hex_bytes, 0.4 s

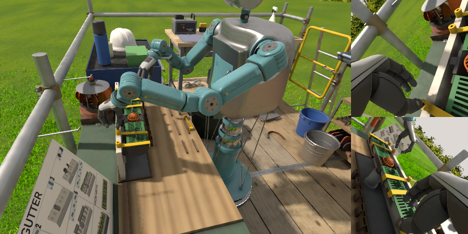R -148 480 1012, -14 97 -21, -53 -26 -81, 33, tips 15 23 124, 24 71 126, 6 71 125. L -228 490 647, 0 100 0, 94 0 -33, 25, tips 15 -27 124, 24 -66 125, 6 -67 125. Base. Camera 1456, 2 57 82, 100 -4 0

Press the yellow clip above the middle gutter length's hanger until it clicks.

800800800800800800A888008008008008008008008008007FC80C87C7FD8017F8BE6800800800800800800800800800800800800
